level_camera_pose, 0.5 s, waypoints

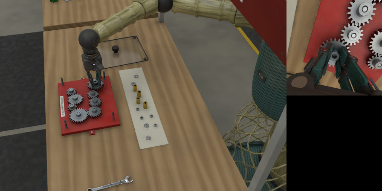R -221 1029 1129, 1 100 -1, -94 1 -33, 18. Base. Camera 1090, 0 71 71, 100 0 0
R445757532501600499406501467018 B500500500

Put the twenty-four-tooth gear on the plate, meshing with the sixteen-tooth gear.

R445760532501600499406501466013 B501500500
